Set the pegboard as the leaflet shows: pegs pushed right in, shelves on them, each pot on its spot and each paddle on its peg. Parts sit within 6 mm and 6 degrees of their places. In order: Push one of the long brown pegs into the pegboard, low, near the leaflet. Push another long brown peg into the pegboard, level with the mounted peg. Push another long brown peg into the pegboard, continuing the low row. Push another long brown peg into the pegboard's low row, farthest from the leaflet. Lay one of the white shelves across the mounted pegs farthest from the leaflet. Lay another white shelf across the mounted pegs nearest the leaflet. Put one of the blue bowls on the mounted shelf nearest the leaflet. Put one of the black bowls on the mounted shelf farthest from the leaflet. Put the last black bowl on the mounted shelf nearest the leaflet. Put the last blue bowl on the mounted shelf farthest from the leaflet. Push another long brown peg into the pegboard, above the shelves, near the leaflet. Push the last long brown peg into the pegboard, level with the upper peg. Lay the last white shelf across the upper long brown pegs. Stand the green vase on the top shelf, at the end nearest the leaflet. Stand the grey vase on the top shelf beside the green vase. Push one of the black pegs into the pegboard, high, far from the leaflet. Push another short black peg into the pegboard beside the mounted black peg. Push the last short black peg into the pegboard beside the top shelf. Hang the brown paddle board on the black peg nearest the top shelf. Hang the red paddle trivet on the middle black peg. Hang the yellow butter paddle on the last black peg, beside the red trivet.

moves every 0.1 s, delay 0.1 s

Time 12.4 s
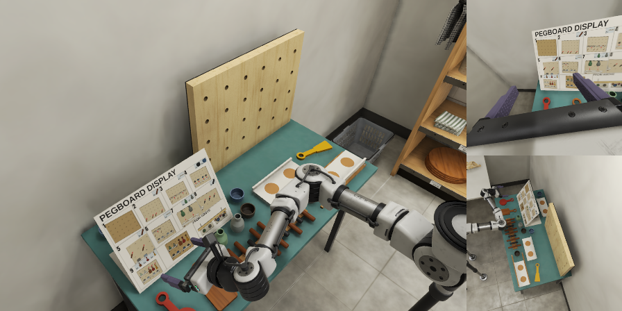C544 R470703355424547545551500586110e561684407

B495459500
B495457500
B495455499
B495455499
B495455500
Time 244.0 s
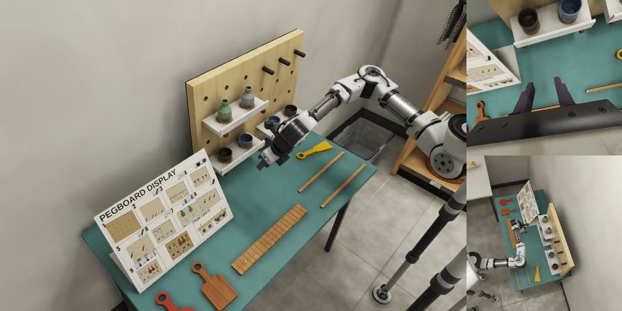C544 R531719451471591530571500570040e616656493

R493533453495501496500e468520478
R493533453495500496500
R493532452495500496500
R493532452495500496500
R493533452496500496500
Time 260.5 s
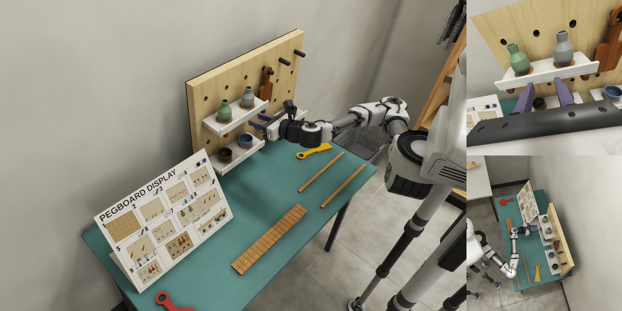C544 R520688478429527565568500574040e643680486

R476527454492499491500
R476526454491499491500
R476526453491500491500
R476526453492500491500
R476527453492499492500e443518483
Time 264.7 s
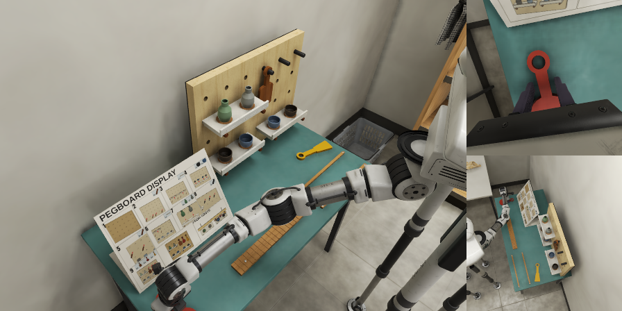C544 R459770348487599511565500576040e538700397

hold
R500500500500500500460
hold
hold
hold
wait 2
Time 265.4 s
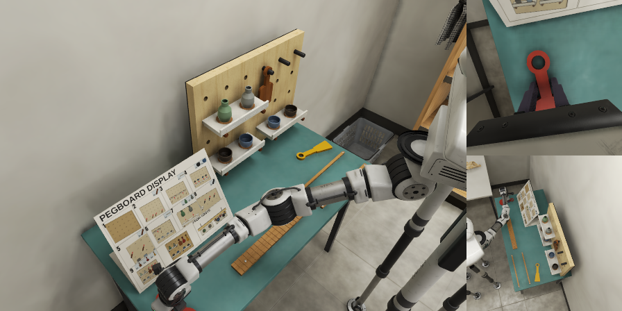C544 R459770348487599511564500576022e538700397

hold
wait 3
R500495500
R500490501
R500482506501500501500
R500475513502500502500
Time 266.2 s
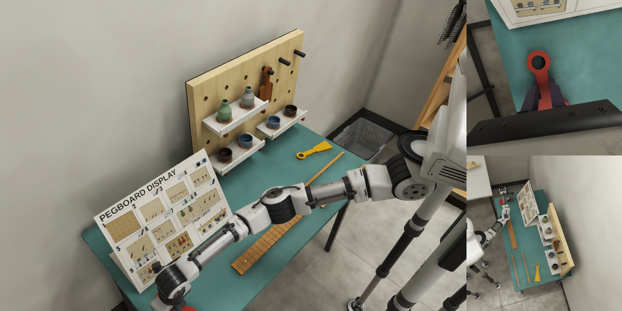C544 R459767349487598511564500576021e538700397

R500470527504500504500
R500469538506501506500
R502470546507501508500e504493546
R505471549508500508500
R511472550508500508500
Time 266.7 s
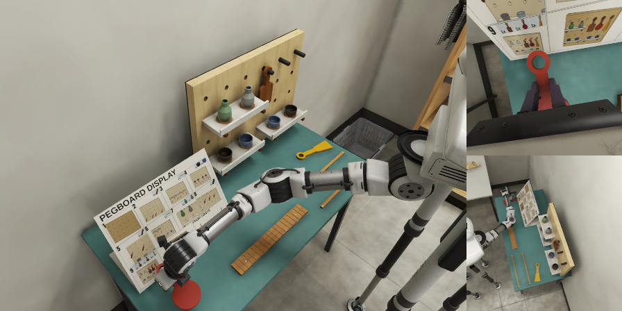C544 R459752366476595520565500576021e538697414

R518474548507501507500
R524476548507501507500
R527477547507501507500
R529478547507501507500
R529478547507501507500e527493545
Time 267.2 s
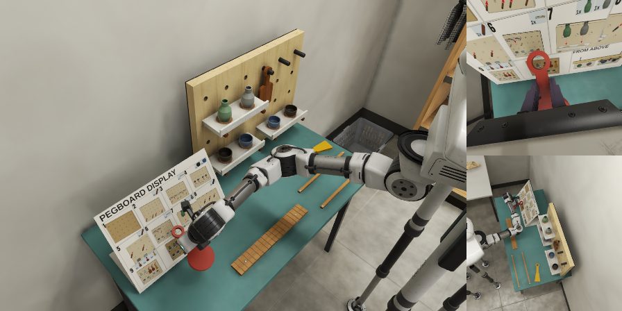C544 R470739390463588531565500576021e547697440

R529478547507501507500
R529477547507501507500
R529477546507501507500
R529477546507500507500
R529477546507500507500
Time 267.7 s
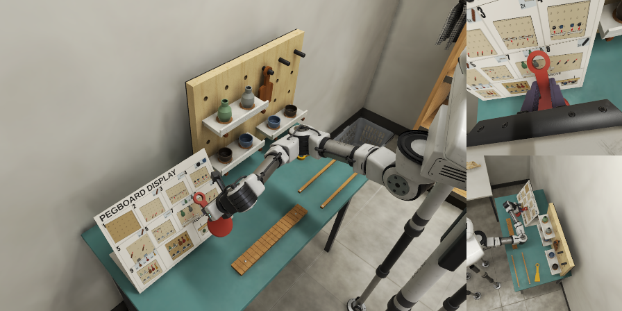C544 R485727415452577542566500575021e563693462

R529477546507501507500
R529477546507501508500
R529477546507501508500
R529476546508501507500
R529476546507501507500
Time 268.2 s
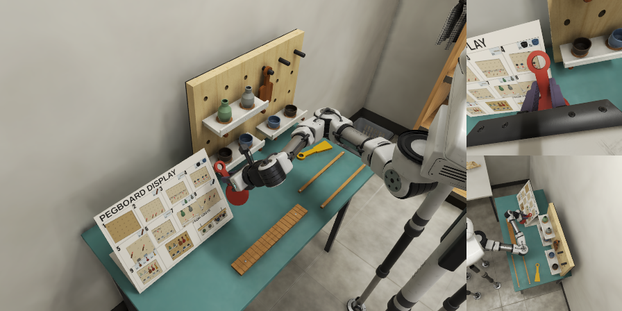C544 R500715439443564551566500575021e586688479

R530477546507501507500
R530477546507501507500
R530476545507500507500
R530476545507500508500
R530476546507501508500
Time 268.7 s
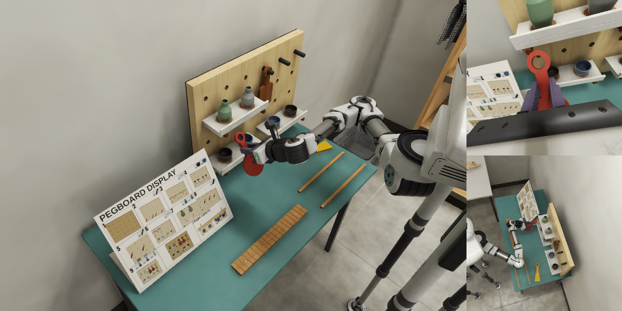C544 R515703463436549558567500574021e617681488

R530476546507501507500
R529476545507501507500
R529476544507500508500
R530476544507500508500
R530476545507500507500
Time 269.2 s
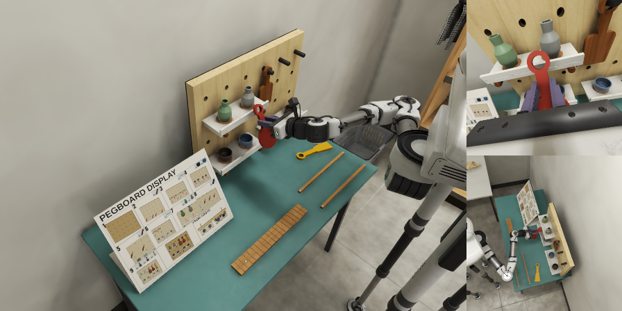C544 R530690486430533564568500573021e652677483

R530476545508501507500
R530476545508501508500
R531476545507501508500
R531476546507500507500
R530478545507500507500
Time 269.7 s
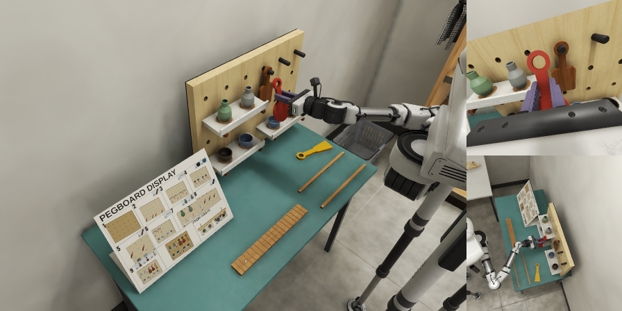C544 R546678510428514568569500573021e677678470

R529482544507501508500
R528494542508501509500
R527506541509501509500
R522517540509501509500
R516522537508501508500e485563484
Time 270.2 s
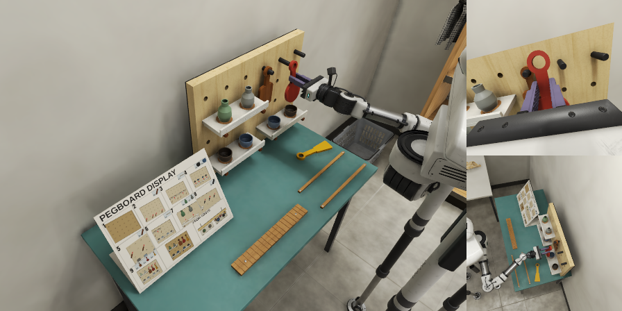C544 R560674533428494569569500572021e686689459

R506520531506500506500e480550492
R498513526504500504500e479531501
R493505518e484514506
R493501510
hold
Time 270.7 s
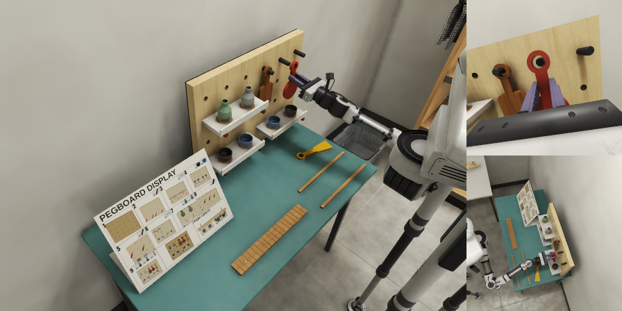C544 R561681546429483568569500572021e677710457

R499500501
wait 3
R499500501
R498500502
R496500504
R496500504
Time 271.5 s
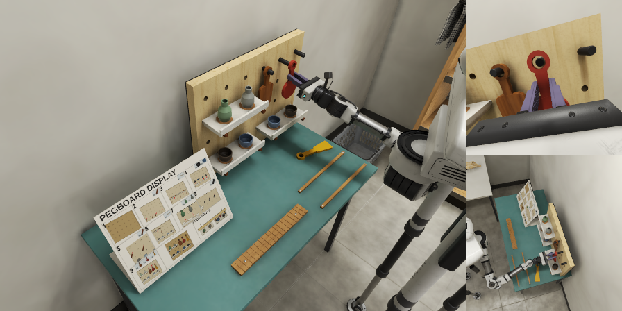C544 R560681547429483569570500572021e676710458

R496501504
R496501504
R495500504
R495500504
R496499504
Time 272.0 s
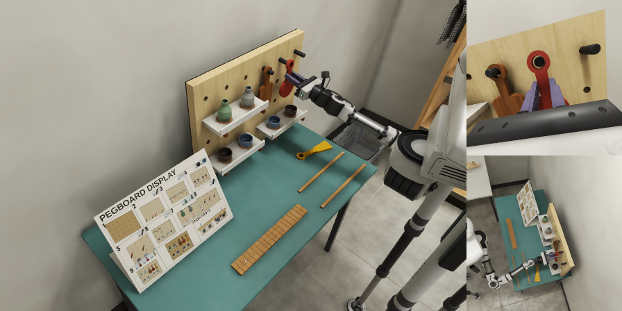C544 R557682549429483568569500572021e673710460

R497499504
R496500504
R496500504
R496500504
R496500504
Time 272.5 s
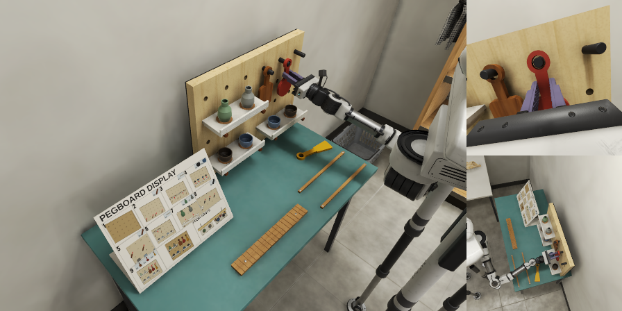C544 R555682551429483569569500572021e671710462

R495500504
R495500504
R496501504
R497501504
R498501503
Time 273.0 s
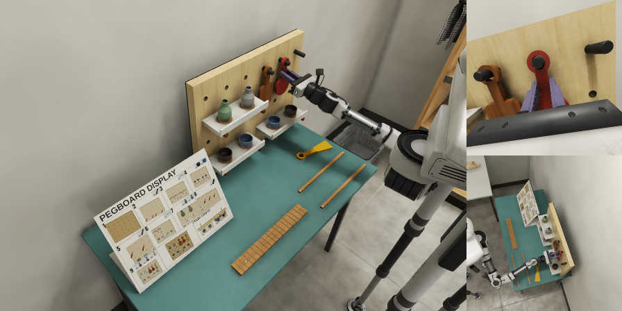C544 R553682553429483569569500572021e669710464

hold
hold
R500500500500500501519
hold
hold
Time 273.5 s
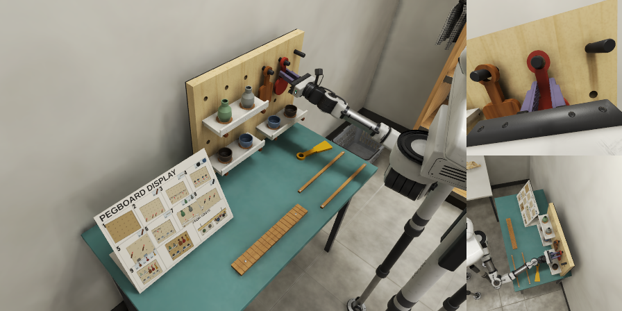C544 R552682554429483569570500572021e668711464

R500500500
hold
hold
hold
hold
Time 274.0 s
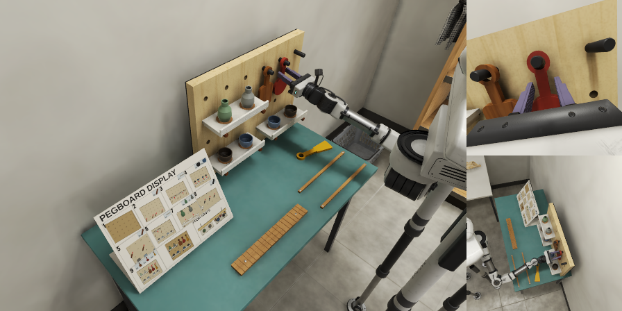C544 R552682554429483568569501572040e667711464

hold
hold
hold
R503500497
R506500494
R511500489
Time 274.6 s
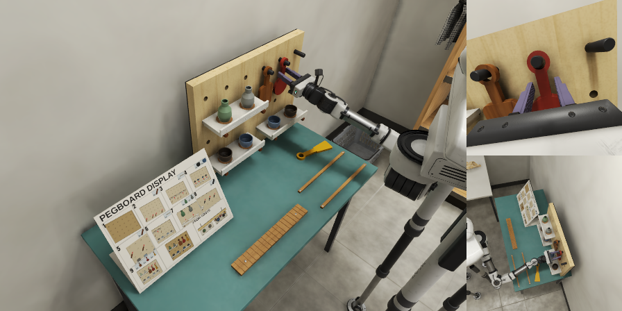C544 R553682554429483568569501572040e668711463

R516501484499500500500
R519505481496500500500
R519509482491499500500
R516518485483498500500
R513526488475498501500
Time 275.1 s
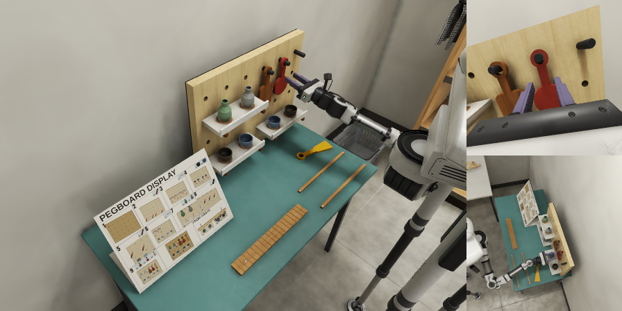C544 R561684546429487569569505572040e678709457

R511534490469499502500
R510538491466501502500
R511539492464502501500e512448506
R511538492464504501500e508446507
R511538491464506501500e501448509
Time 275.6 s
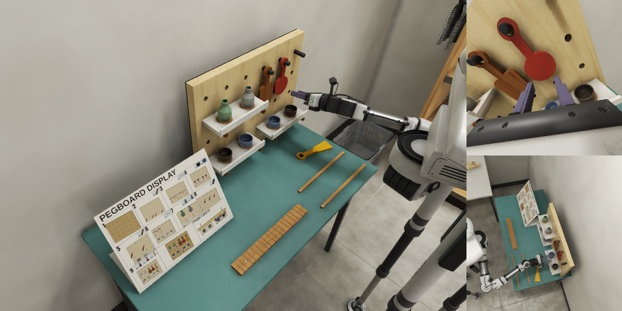C544 R567701541429522567569544558040e688687457

R511538490465508500500e496448511
R511538489465510499500
R512538489466512498500
R512537489466514498500
R513537489467515497500
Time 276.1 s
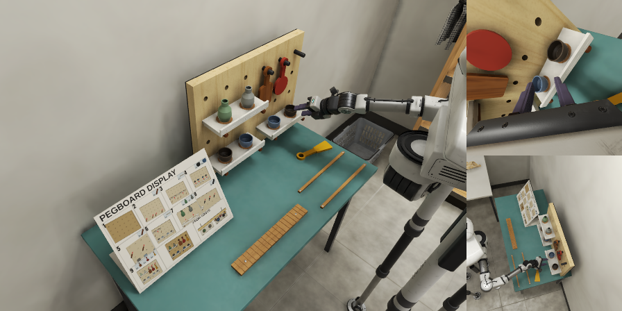C544 R573721536439560552574567511040e686662462

R513536489468517495500
R513535488470518494500
R513534488471519493500
R513534488472520492500
R513534488473520490500
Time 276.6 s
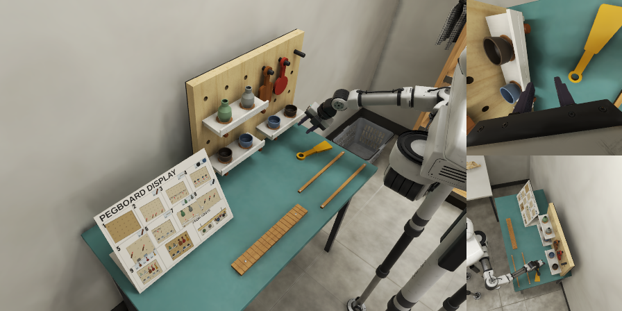C544 R580739530457587526573550453040e678657469

R513533488475521488500e475506518
R512529489478520488500e474503517
R511526490481518489500
R508519493486513492500
R505511496491508494500
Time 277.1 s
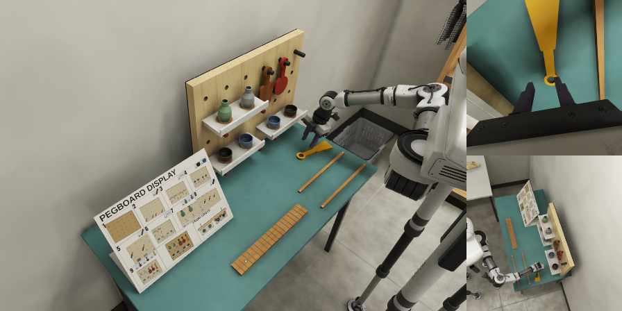C544 R587755524480598497554509416040e667661477

R503505498
R501501500499501499500
R500500500
hold
R500501500
R501503500
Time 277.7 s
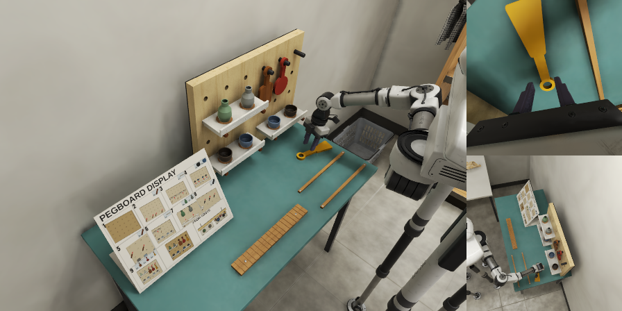C544 R588758523485598491548499412040e664663479

R503507501501499500500
R503514501
R503519501500499500500
R502521501500499500500e495510503
R501519501
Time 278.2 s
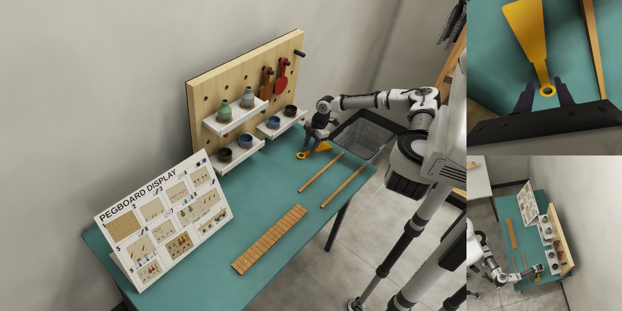C544 R589763523485598491549500413040e664666479

R499513500
R500507500
R500503500
hold
hold
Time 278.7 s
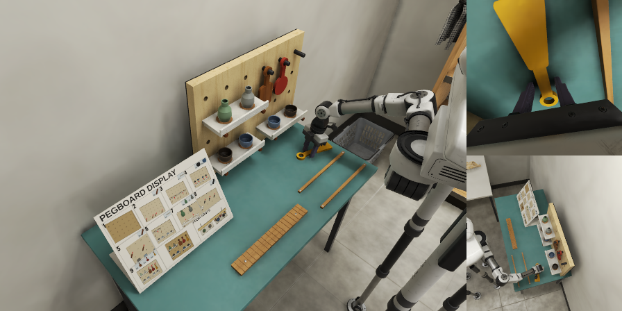C544 R589770523485598491549500413040e662669479

R500500500500500500460
hold
hold
hold
hold
hold
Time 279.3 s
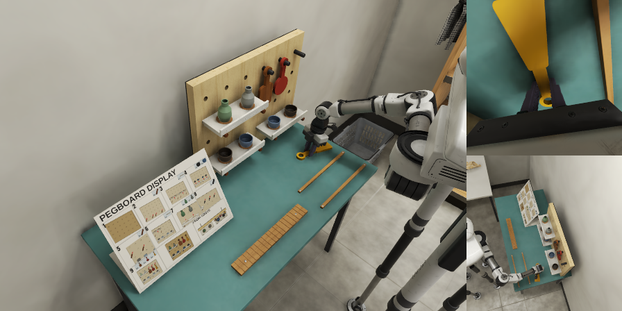C544 R589770523485598491549500413021e662669479

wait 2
Re503507498
Re508520495
R501500500e511531492
Re510536491
Re509536489
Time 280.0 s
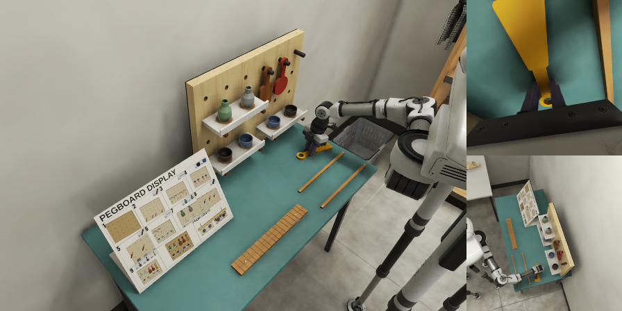C544 R589770523485598491550500413021e665676478

Re506536489
Re503537488
R500500501e500537488
R501500501e498537487
R501499500e497531489
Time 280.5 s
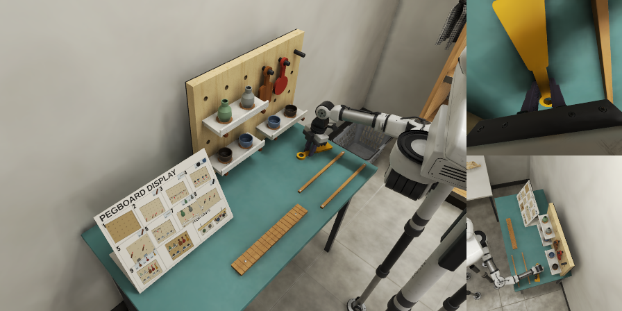C544 R589770523485598491550500413021e668695472

R500495500e498515494
R500489501501501500500
R500481503503503502500
R499473506505507505500
R497464511508512510500
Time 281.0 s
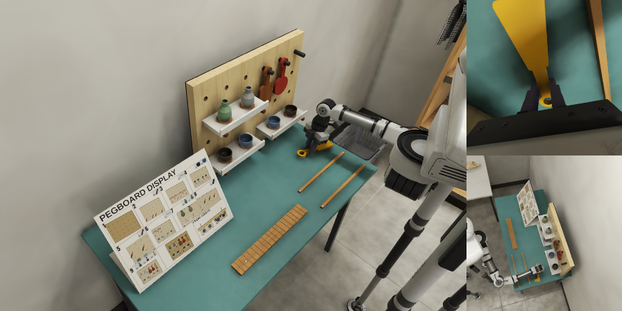C544 R589765524483598493548502412021e668702468

R496459517511517515500
R495456521513520519500e521508479
R494454523514522522500e519512477
R494453523513522524500e514518476
R495453523512521526500e508524476
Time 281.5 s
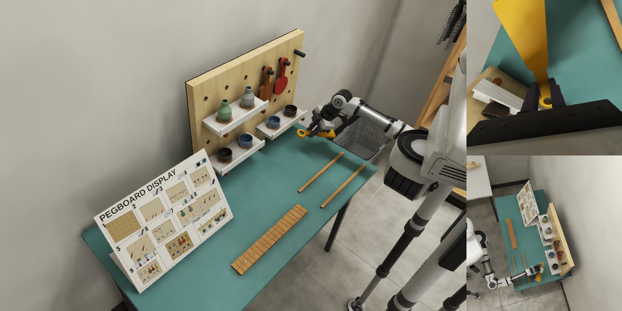C544 R587744533459589520515528405021e677705460

R496452523510520528500e503527477
R496451523509518529500e498529479
R496450522509516531500e488535481
R497450522508514532500e480537483
R497451521507513533500e477533487
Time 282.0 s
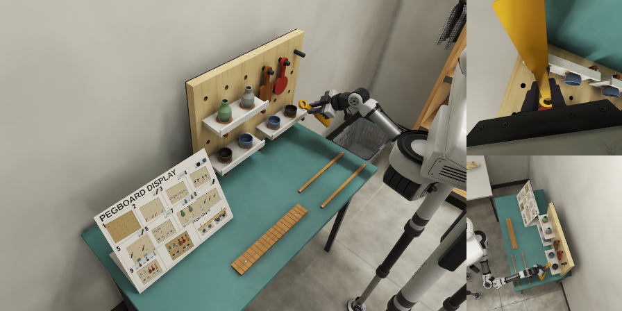C544 R585719545435555552465539415021e678719449

R497451520507510533500e477527492
R497450520507508534500e477522496
R497451520506506534500
R495456520505503531500
R493465519504502525500
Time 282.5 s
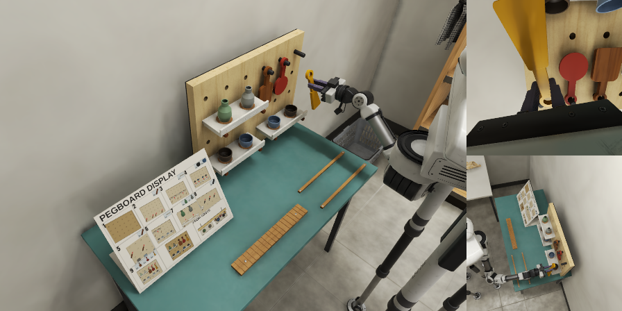C544 R584692555427506568434516427021e666731446

R489476518503501517500
R488487515502501510500
R490494511
R493499507
hold
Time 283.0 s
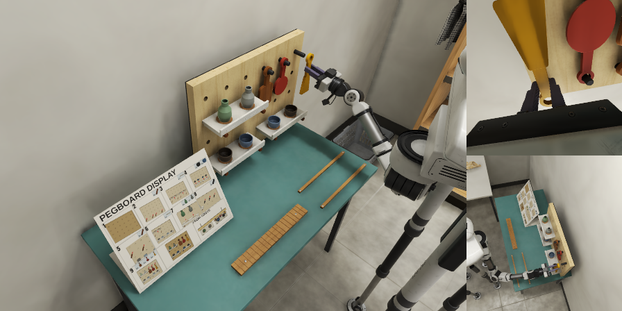C544 R579681564430484569430500429021e658732452

hold
hold
R499500500
R498500501
R496500503
R495500503
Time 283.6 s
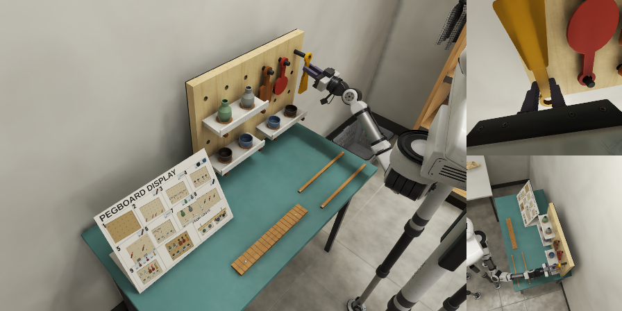C544 R578681565430484569430500429021e658731453

R495500503
R496500503
R496500504e501496504
R495500504
R496500504
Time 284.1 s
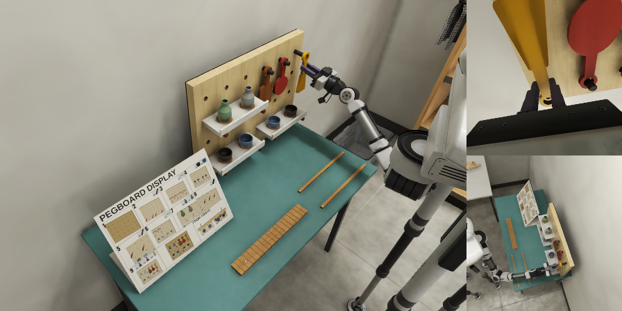C544 R575681566430484569430500429021e657730455

R495500504
R496500504
R496500504
R496500504
R495499504
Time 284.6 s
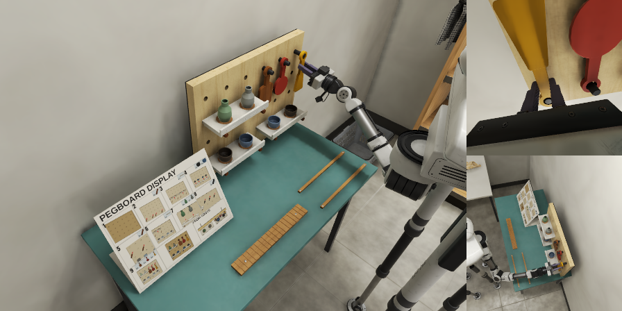C544 R573682569430484569430500429021e656729457

R496499504
R496500504
R496501504
R496501505
R496500504
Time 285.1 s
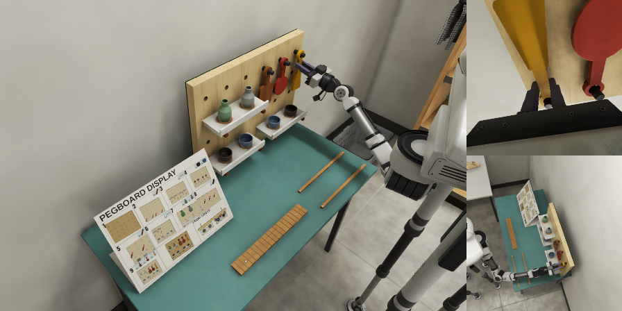C544 R571682571430484569430500429021e655727459

R497501503
hold
hold
hold
R500502500500500500519
hold
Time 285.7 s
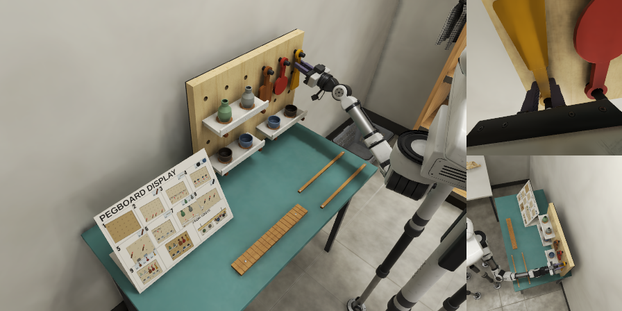C544 R570682572430483569430500429021e654727460

hold
hold
hold
R500499500
hold
